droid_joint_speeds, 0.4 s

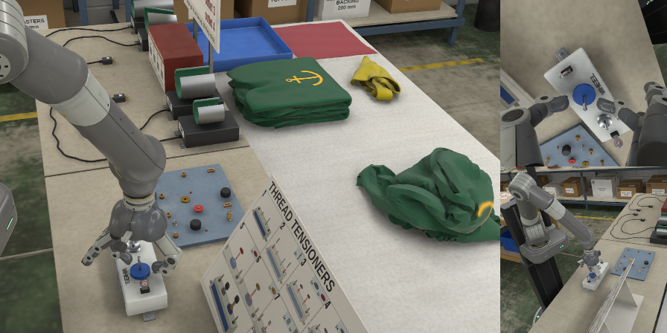R joints 26 30 48 134 -51 38 -117, 410 120 934, -3 1 -100, -96 29 3, 45, tips 0 -36 158, 30 110 168, 0 32 160, -30 112 167. Torso joints 820. Base. Camera 604 -798 1872, 2 81 -59, 100 1 5

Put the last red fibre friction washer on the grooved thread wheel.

[-0.52, 0.11, -0.10, -0.42, 0.13, 0.25, 0.65, 0.77, 0.000, 0.006, -0.001, 0.000, -0.006, 0.004, 0.000, -0.006, -0.001, 0.000, -0.004, 0.002, 0.000, 0.000, 0.000, 0.000]
